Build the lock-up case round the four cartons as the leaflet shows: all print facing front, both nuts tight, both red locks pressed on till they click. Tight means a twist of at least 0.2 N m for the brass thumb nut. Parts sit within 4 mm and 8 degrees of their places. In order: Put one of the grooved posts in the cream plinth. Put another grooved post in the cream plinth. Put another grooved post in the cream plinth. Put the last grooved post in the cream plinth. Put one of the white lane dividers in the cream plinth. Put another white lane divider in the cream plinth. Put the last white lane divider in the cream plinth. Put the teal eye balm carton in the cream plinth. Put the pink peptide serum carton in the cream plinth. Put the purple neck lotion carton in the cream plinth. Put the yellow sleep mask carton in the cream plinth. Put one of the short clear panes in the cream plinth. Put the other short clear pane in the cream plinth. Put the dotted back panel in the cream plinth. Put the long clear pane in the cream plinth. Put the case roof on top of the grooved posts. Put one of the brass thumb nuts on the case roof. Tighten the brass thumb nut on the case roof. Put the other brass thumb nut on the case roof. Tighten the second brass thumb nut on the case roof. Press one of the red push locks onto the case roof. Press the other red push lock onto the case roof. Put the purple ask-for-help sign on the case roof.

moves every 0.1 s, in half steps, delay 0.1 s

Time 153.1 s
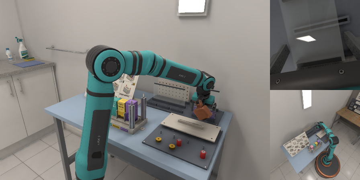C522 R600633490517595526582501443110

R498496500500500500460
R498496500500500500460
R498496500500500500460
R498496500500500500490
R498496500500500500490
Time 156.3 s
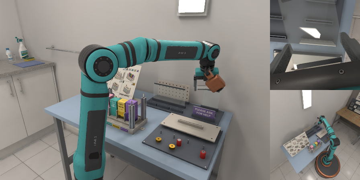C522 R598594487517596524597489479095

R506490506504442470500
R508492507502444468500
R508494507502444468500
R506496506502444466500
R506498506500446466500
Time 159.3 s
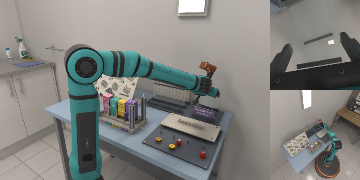C522 R608603496552544573421493560095

R498502500497494490500
R498500500
hold
hold
R498508500
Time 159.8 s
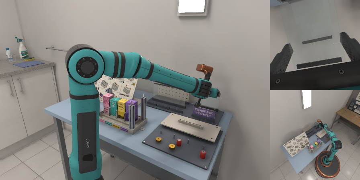C522 R608603496552543574418500557095

R498516498
R498524498
R498520498
R498512498
hold
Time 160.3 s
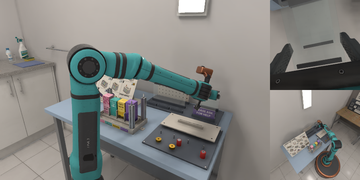C522 R608607496552543574418500557095

hold
hold
R496500500
R496504500
R496508500
R496508500
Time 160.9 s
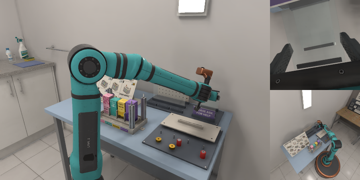C522 R608609496552543574418500557095

R496506500
hold
hold
hold
R498504498
R498512498
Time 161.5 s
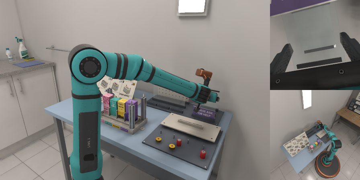C522 R608610496552542574418500558095

R498518498
R496516500
R496510500
hold
hold
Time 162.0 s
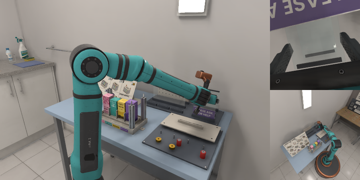C522 R608613496552542574418500558095

hold
R498500498500500500515
hold
R498498498
hold
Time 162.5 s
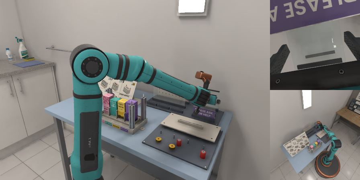C522 R608614496552542574418500558110

R493492491
R483484479
R472476464
R465470455
R469468460500500502500
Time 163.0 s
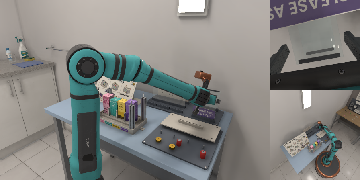C522 R605611491552542574418500558110

R478464472500502506500
R491464487499506516500
R498462498498512532500
R502462504497518542500
R504466506494524550500
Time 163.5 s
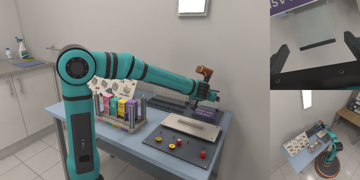C522 R603605488550549572421491561110

R503472508492530552500
R503476508492532556460
R504480506490538557460
R506482504488544559460
R506482506486550561460
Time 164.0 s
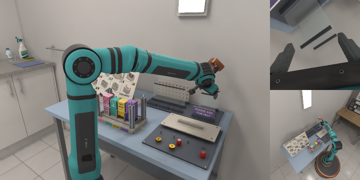C522 R604600490541570559445468577076

R505482508482558563460
R505484508480562563500
R505486508476568560500
R504486506472570556500
R503486508468572552500
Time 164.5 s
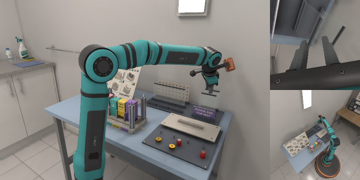C522 R606597492524591534498466594028

R503486508467570546500
R503488508467568540500
R502490506470558530500
R500492504476544522500
R498492502483528513500
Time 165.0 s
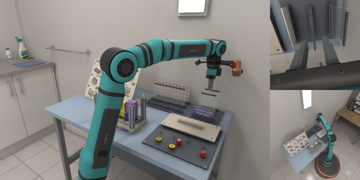C522 R607595493503600504552495585028

hold
hold
hold
hold
R496512500
R496528500
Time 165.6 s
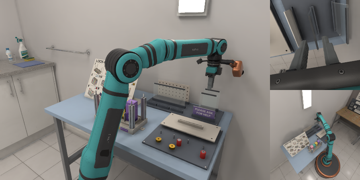C522 R607595493500600500557500582028

R496548500
R498558500
R496560500
R498554500
R496542500
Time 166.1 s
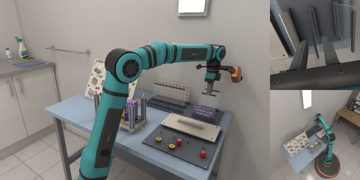C522 R607604494500600500557500582028

R498530498
hold
R498504498
hold
R496498500500500500472
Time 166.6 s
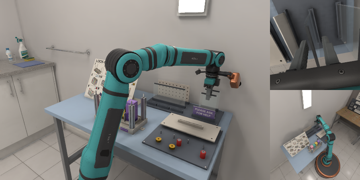C522 R607611494500600500557500582028

hold
hold
hold
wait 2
R498480498
R498464500
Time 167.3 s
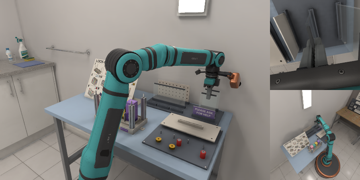C522 R607611494500600500557500582003

R492446499502498500500
R482436499502494500500
R454424499500486500500
R424416501500478500500
R390412500500470500500
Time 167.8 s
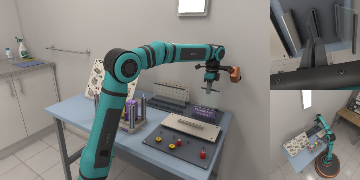C522 R603600494500600500553500585003

R366414501500462500500
R352422500500458500500
R344430501500456500500
R342436501500454502500
R337440503500454502500
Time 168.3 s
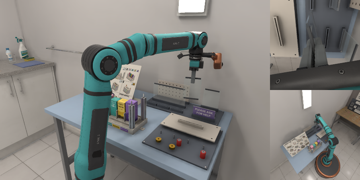C522 R578585494501600500531500595003

R338446501500452502500
R335448502502452500500
R334452500502452502500
R333454502502452502500
R334456500500452502500
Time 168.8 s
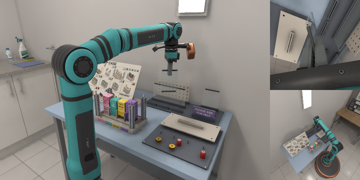C522 R545574495501600500497500600003

R333460502500452502500
R332462500500452502500
R331464502502452502500
R332466500502452502500
R331468502502452502500
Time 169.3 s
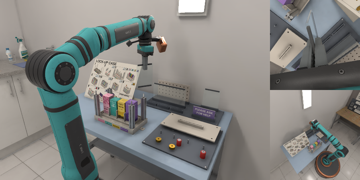C522 R507565496501600500460500591003

R332472500500452502500
R331478502500452502500
R338484501500452502500
R348490501502456502500
R368498501502462502500
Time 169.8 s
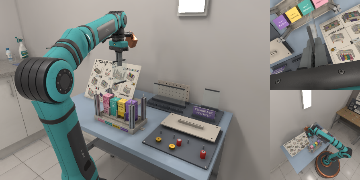C522 R472560497501600500431501572003

R392506500500470502500
R424514501500478502500
R452518499500486502500
R474514498
hold
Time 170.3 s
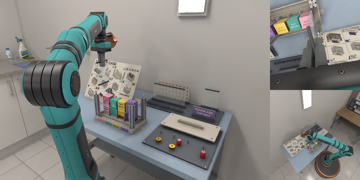C522 R454562497501600500419501558003

R496500500
hold
hold
hold
hold
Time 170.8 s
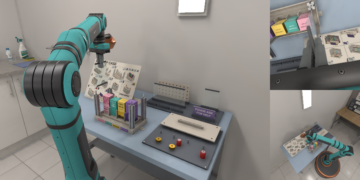C522 R453563497500600500418500557003

R500498496
R502498496
hold
R500498498
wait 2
R500512500
R500526500
